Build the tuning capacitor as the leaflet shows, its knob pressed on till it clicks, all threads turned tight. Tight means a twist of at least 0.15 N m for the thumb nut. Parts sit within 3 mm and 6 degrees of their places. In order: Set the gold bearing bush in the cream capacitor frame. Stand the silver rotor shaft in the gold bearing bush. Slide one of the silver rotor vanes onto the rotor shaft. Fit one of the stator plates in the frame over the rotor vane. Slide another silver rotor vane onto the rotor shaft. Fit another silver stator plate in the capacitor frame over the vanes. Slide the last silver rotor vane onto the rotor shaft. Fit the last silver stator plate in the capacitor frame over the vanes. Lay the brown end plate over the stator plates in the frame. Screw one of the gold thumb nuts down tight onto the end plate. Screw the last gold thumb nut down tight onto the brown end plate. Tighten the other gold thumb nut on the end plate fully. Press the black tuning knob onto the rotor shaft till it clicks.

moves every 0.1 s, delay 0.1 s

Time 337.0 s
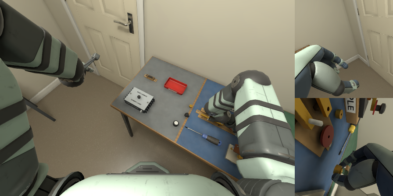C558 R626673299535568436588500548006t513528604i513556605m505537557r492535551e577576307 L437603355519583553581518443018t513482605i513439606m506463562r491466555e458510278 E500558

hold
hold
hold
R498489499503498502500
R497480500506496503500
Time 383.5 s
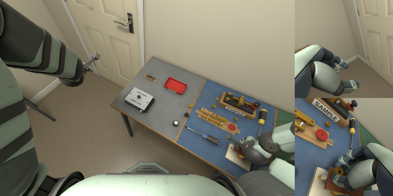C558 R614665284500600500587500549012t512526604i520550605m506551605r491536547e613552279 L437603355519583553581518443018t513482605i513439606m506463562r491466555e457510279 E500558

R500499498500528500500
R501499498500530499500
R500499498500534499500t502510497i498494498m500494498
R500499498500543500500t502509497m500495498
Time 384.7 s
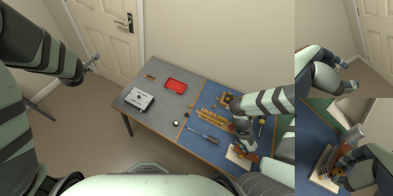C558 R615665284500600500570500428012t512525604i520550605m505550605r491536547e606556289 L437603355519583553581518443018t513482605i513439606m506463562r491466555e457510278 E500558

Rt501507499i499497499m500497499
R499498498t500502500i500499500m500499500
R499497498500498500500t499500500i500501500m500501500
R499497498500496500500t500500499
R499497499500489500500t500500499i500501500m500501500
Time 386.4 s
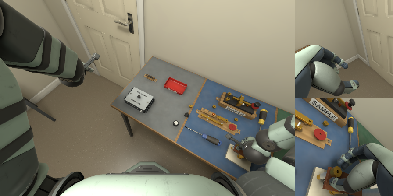C558 R615664284500600499582500558027t512519605i520559606m506559605r492534555e614549277 L437603355519583553581518443018t513482605i513439606m506463562r491466555e457510279 E500558

R499499500501478500500
R499498501501474500500
R499499501501470500500
R498498501501467500500
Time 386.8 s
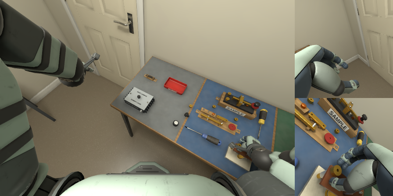C558 R615664284500600499559500581027t512519605i520559606m506559605r492534555e619552270 L437603355519583553581518443018t513482605i513439606m506463562r491466555e457510279 E500558

R498499500500459500500e505504491
R499499500500451500500
R499499499501448500500
R498499499500447500500
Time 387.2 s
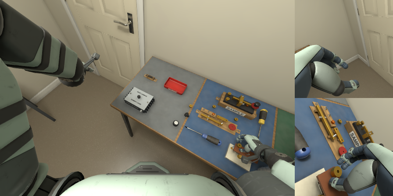C558 R615664285500600500501500600027t512519605i520559606m506559605r492534555e620553269 L437603355519583553581518443018t513482605i513439606m506463562r491466555e457510279 E500558

R498499499500447499500
R498499499500446500500
R497499499500446500500
R498499498499447500500
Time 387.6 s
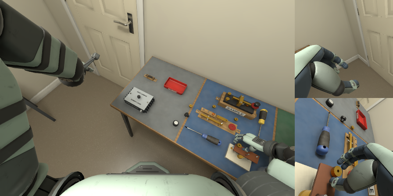C558 R614664284500600501431500572027t512519605i520559606m506559605r492534555e617556276 L437603355519583553581518443018t513482605i513439606m506463562r491466555e457510279 E500558

R498499499499448500500
R498499499499447500500
R498499499500447500500
R499499498500447500500
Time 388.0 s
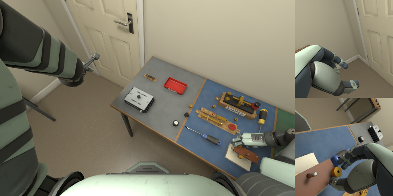C558 R614664284500600500400500504027t512519605i520559606m506559605r492534555e608561287 L437603355519583553581518443018t513482605i513439606m506463562r491466555e457510279 E500558

R499499498500447499500
R499499499500450499500
R498499500500468500500
hold
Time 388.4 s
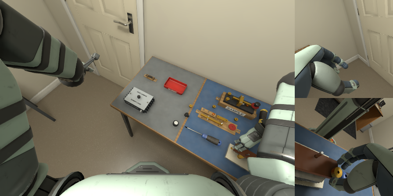C558 R614664284500600500422500438027t512519605i520559606m506559605r492534555e593566300 L437603355519583553581518443018t513482605i513439606m506463562r491466555e457510278 E500558

hold
hold
hold
R499500499t500502500i500497500m500498500
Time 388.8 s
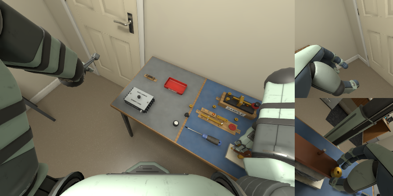C558 R614664284500600500425500434027t512519605i520559606m506559605r492534555e593566301 L437603355519583553581518443018t513482605i513439606m506463562r491466555e457510279 E500558

R499501499t500505500i500494500m500495500
R500502498t500505500m500495500
Rt500505500i500494500m500495500
Rt500504500i500494500m500495500
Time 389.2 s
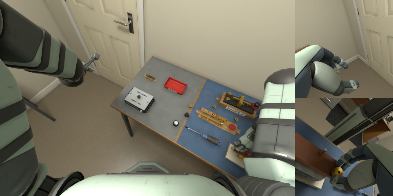C558 R615665283500600500424500435018t513524605i520554606m506555605r492534555e593567300 L437603355519583553581517443018t513482605i513439606m506463562r491466555e457510278 E500558

Rt500501500i500494500m500494500
Rt500499500i500494500m500500499
Rt500502500m500498499
Rt501509498i499497499m499495498
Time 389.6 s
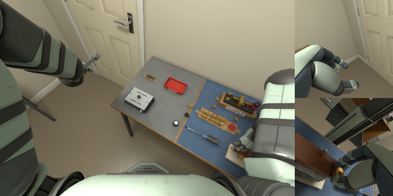C558 R615665284500600500424500435015t512523605i521549606m506553606r492534555e593567300 L437603355519583553581518443018t513482605i513439606m506463562r491466555e457510279 E500558

R499500499500501500500t502514496i498496497m499493497r500500497
R499499499500506500500i498495497m499493497
R499499499500514500500
R499499499500531500500r500500498
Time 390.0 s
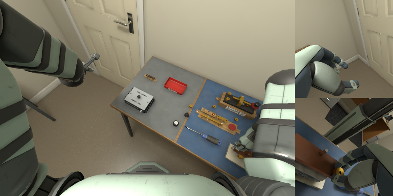C558 R615665283500600500421500439012t512526604i520549605m505552605r492534553e596566298 L437603355519583553581518443018t513482605i513439606m506463562r491466555e457510278 E500558

R499499499500547500500t501511497r500500498
R499499498501556500500r500500498
R499499498501558500500
R499499499500558500500t502512496i499493498m500492497r500500498
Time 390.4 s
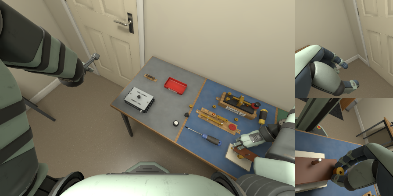C558 R614665284500600500400500501012t512526604i520549605m505553605r492534550e611561284 L437603355519583553581518443018t513482605i513439606m506463562r491466555e457510279 E500558

R499499499500558500500t502514496m500491497
R499499499500558500500t502515495i498492497m500490496r500501498
R499499499501557500500
R500499498501557500500
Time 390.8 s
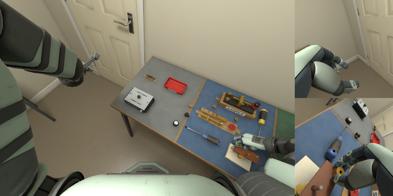C558 R614665284500600500434500575011t511527604i520549605m505552606r492535548e618556273 L437603355519583553581518443018t513482605i513439606m506463562r491466555e457510279 E500558

R500499498500557500500t502510497i499494498m500493497r500501499
R500499498500558500500t502512497i499493498m500492497
R499499499500557500500t503513496i499492497m500491497
R499499498500549500500t503515495i498491497m500490496
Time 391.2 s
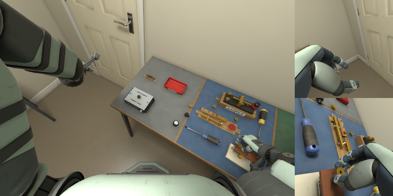C558 R614665284500600500509500600011t511527604i520549606m505553606r492536547e621554267 L437603355519583553581518443018t513482605i513439606m506463562r491466555e457510279 E500558

R500499498500543500500
R500500498500538500500
R500500499500530499500t502513496i498492497
R499500498500523499500t501510497i499493497m500493497
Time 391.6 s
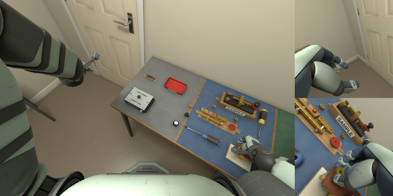C558 R614665284499600500564500577011t512527604i520549606m505552606r492536547e619552271 L437603355519583553581518443018t513482605i513439606m506463562r491466555e457510279 E500558

R499500498500520500500m500492497
R499500498500519501500e488496518
R499499498500519501500t503512496e485504523
R499499498499520500500t503515495i498492497m500490496
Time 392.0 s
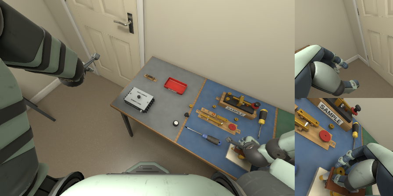C558 R614665284500600501581500559011t511527604i521548605m505553606r492536547e615550275 L437603355519583553581518443018t513482605i513439606m506463562r491466555e457510279 E500558

R499499498499523500500
R500499498500527500500
R500499498500529500500
R500499498500531500500
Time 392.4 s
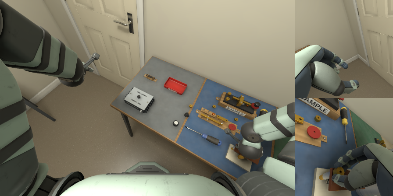C558 R614665284500600501597500526011t511527604i521548605m505552606r492536547e607555287 L437603355519583553581518443018t513482605i513439606m506463562r491466555e457510278 E500558

R500499498500540500500
R500499498500551500500t503510497i498494498m500493497
R499499498500557500500
R499499499500555500500t502511497i498493498
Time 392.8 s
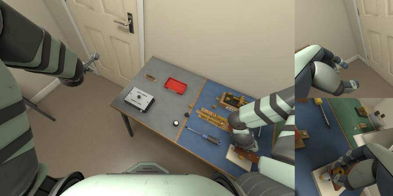C558 R615665284500600500594500465011t512526604i521548605m505552606r492536547e604555291 L437603355519583553581518443018t513482605i513439606m506463562r491466555e458510278 E500558

R498499499500538501500i498493498
R498499499500516501500
R498499499500503500500t502511497
hold
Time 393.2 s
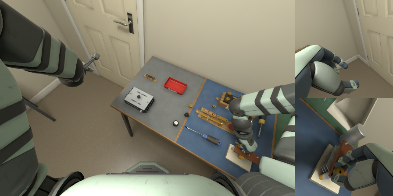C558 R614665284500600500570500429012t512526604i520548606m505552605r492536547e605556289 L437603355519583553581518443018t513482605i513439606m506463562r491466555e457510278 E500558

hold
Rm500493498
Rt501506499i499497499m500497499
R499498499500499500500t500501500i500501500m500499500
R499497499500498500500t500499500m500501500
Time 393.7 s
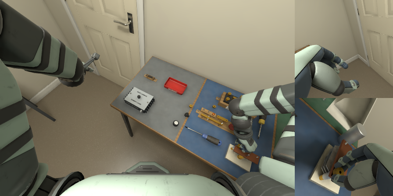C558 R615665284500600500570500429012t512525605i520548606m505552606r492536547e605556289 L437603355519583553581518443018t513482605i513439606m506463562r491466555e457510278 E500558

R499497499500496500500i500501500
R499497498500484500500t500499500i500501500m500501500
R499498499500465500500i500501500e495498504
R499498499500452499500t500496499i500505499m500505499
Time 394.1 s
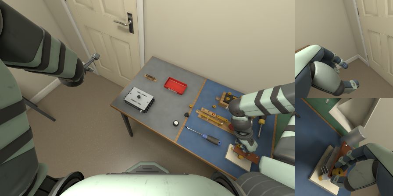C558 R614664284500600500577500436016t512524605i520550606m505554606r492536547e605555290 L437603355519583553581518443018t513482605i513439606m506463562r491466555e457510278 E500558

R499499498500447499500t501494499i500509499m500506499r500499504
R499499498500451500500t501495500i500508500r500498505
R499499499500460500500m500502500r500498506
R500499500501466500500t500500501r500499504
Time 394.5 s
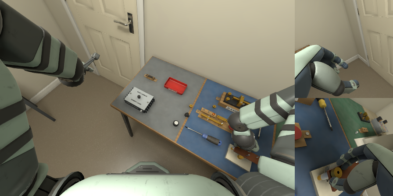C558 R615664284500600500600500500027t512519604i520558605m505559605r492535550e604555290 L437603355519583553581518443018t513482605i513439606m506463562r491466555e458510278 E500558

R500500500501469500500t500501500r500500503e522492474
R500500499500474500500
R499499498500478499500
R498499499500481500500r500500501e516490472
